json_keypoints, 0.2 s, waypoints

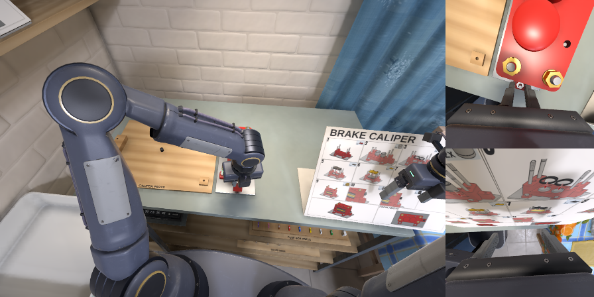R 383 -420 967, 0 1 -100, 12 -99 -1, 92. L 380 30 890, 15 6 -99, 33 -94 -1, 21. Base. Head 12 50. Camera 48 15 1462, 62 13 -77, 20 -98 0
{"right": {"points": [382.8, -420.8, 1086.6, 375.9, -364.6, 966.9, 389.8, -475.6, 966.3]}, "left": {"points": [361.4, 22.5, 1008.9, 386.2, 10.8, 890.3, 372.8, 49.0, 890.7]}, "base": [0.0, 0.0, 0.000], "head": [0.203, 0.878]}

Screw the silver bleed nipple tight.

{"right": {"points": [382.6, -420.8, 1086.7, 375.6, -364.6, 967.0, 389.5, -475.6, 966.4]}, "left": {"points": [369.8, 11.0, 1009.5, 397.1, 13.1, 890.9, 366.6, 39.8, 891.3]}}
